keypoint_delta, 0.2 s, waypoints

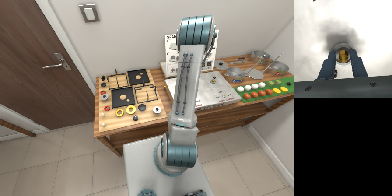R 279 637 572, 0 100 0, -100 0 2, 26. Base. Head -14 54. Camera 728, 0 81 58, 100 0 0

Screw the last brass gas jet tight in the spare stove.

R500500500495500521504500479 B500500500
